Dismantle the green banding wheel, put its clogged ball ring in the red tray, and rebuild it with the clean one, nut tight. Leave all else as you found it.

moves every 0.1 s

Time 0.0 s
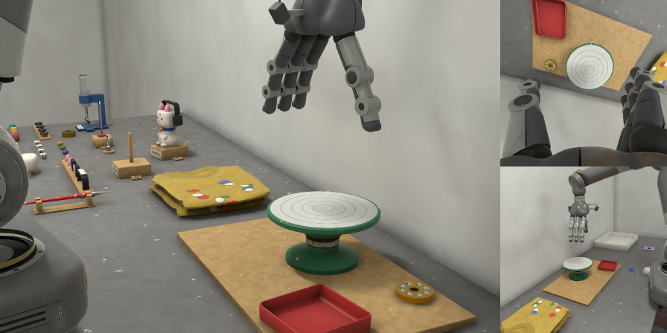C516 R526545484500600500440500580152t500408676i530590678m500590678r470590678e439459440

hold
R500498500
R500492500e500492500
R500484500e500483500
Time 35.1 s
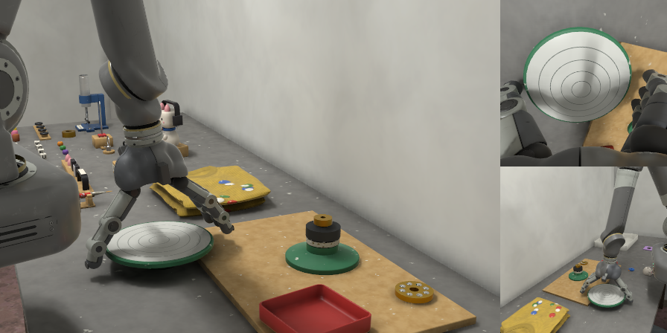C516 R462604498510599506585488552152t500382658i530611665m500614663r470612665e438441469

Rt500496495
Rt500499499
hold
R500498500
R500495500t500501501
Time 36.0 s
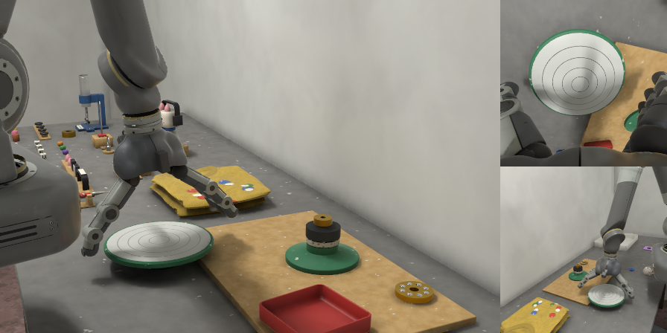C516 R462598499510599506585488552152t500380656i530618660m500618660r470618661e436438462

R500475499
R500478500
R500487501
hold
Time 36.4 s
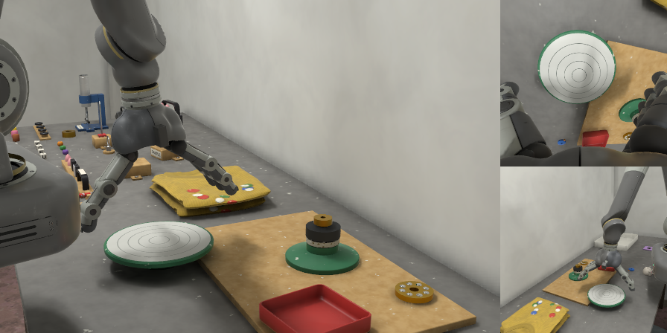C516 R462589498510599506585488552152t500380656i530618660m500618660r470618661e432434452

hold
hold
hold
Rt500504504i500502499m500497503r500501499
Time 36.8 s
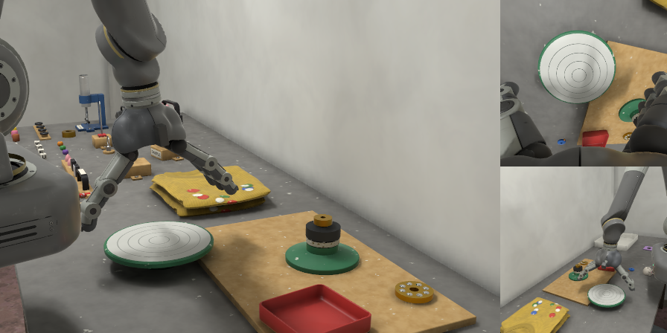C516 R462589499510599506585488552152t500380656i530618660m500618660r470618661e432434452

Rt500512511m500488509r500504498
Rt500522517i500505498m500479515r500504498
Rt500524517i500501501m500476515r500500501
Ri500500501r500501500
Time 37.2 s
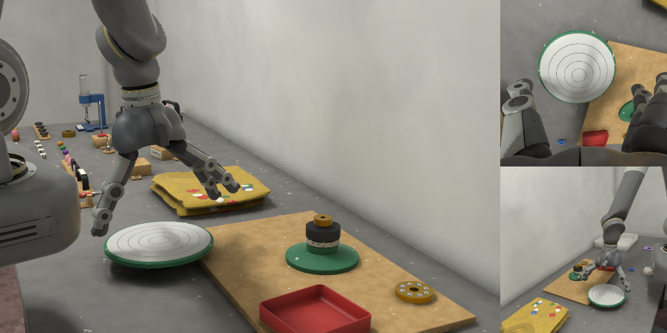C516 R462589499510599506585488552152t500400672i530622659m500597675r470621659e432434452

Ri500502499r500502499
Rr500503498
hold
R501497500500502500500t500505500m500495500
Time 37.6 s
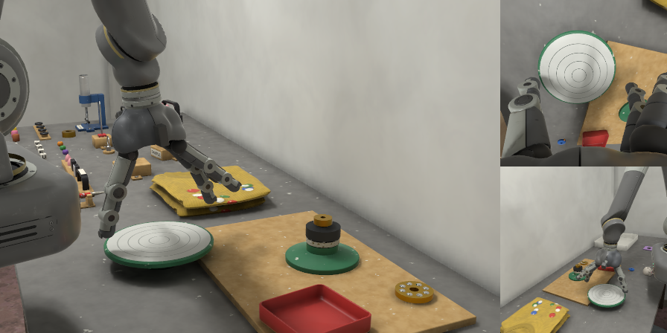C516 R462589498510599506585488551152t500407676i530625657m500591678r470625657e432434452

R506487500500516500500t500512500m500487500
R513478499500531501500t500511500
R521480499500541501500t500510499m500490499
R528488499499546502500t500508499m500489499
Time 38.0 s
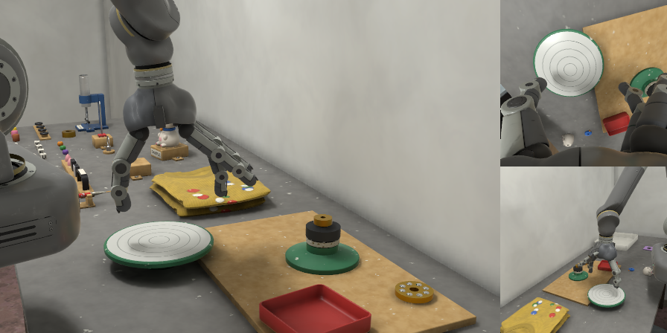C516 R469581498510599501599490504132t500420676i530625657m500576678r470625657e429433448

R531495499499546502500t500507500m500489500
R530498498500547501500t500507500m500488500
R528499497501547501500t500507500m500487500
R527500498501547501500t500507499m500488500
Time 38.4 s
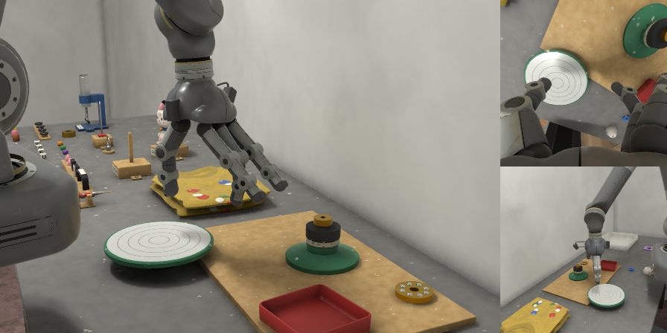C516 R480580497506600496582493443112t500427676i530625657m500563678r470625657e434435453

R528500498501547500500t500508499m500488500
R527500498501547500500t500508500m500488500
R526500497501547500500t500509500m500488500e513506510
R526500498501546500500t500510500m500488500
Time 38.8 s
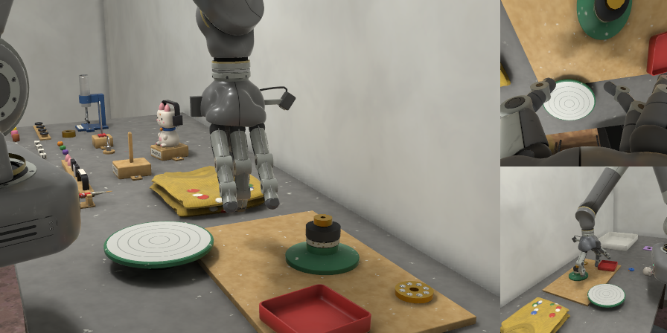C516 R494580495501600495513495401086t500437676i530625657m500547678r470625657e440438458

R527500498501546500500t500510500m500488500
R527500497501547499500t500510500m500488500
R528500497502547499500t500509500m500495500
R529500498502547499500t500511500m500495500
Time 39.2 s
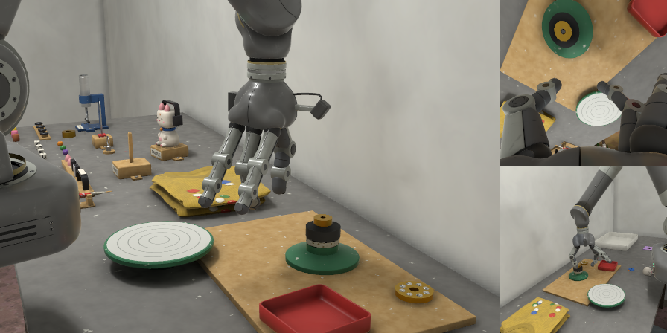C516 R506580494498600498443497418064t500448676i530625657m500536678r470625657e445441464

R531500497501547498500t500512500m500497500
R532500497501546498500t500512500m500497500
R533501497501540499500t500512500m500498500
R533502497500533499500t500502499m500494499e507516525
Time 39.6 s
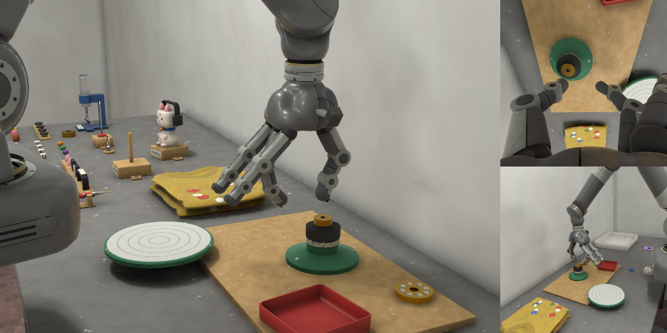C516 R521581493498600500405498470048t500461676i530625657m500532678r470625657e450446471

R528504497500519499500t500509498i500497503m500483496r500497503e505517526
R520506499t500502500i500499500m500498500r500500499
R511504498t500511498i500498502m500491497r500498502
Rt500501501i500502498m500510502r500502498
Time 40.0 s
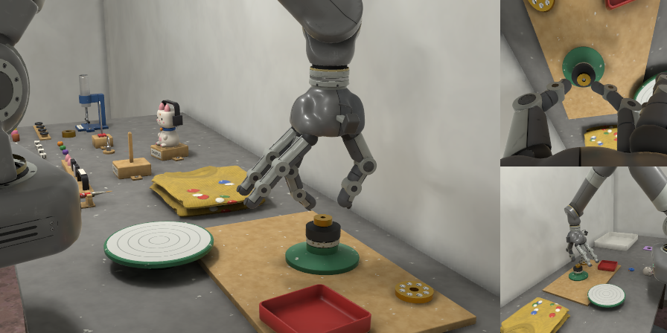C516 R528583492499600500402499481032t500467675i530623658m500523676r470623658e453452478

hold
Rt500498501
R500502500t500502501m500501501
R499508500t500503499i500502498m500494499r500502498e499505508
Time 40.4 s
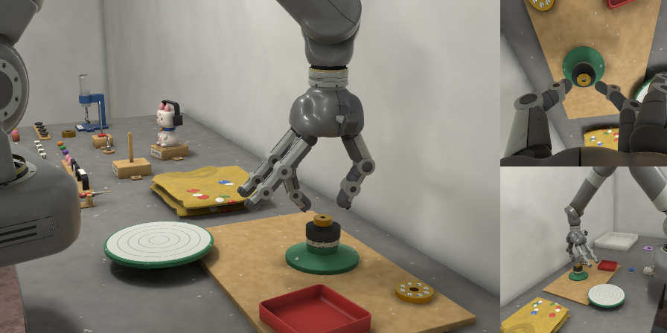C516 R528583492499600500402499480041t500467676i530622660m500531678r470622660e453451478

R498514501t500502500i500503497m500498500r500503497e499509514
R499514501t500506499i500502498m500492498r500502498e501508512
R500512500t500500501i500505496m500502501r500505496e503506506
R500507499m500502501
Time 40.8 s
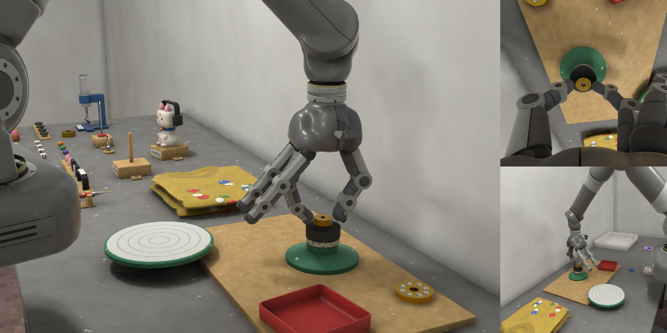C516 R528589492499600500402499480033t500470676i530623659m500527677r470623659e454455483

Ri500503497r500504496
Rt500499500r500501499
hold
Rt500505500m500495500
Rt500507500m500490500
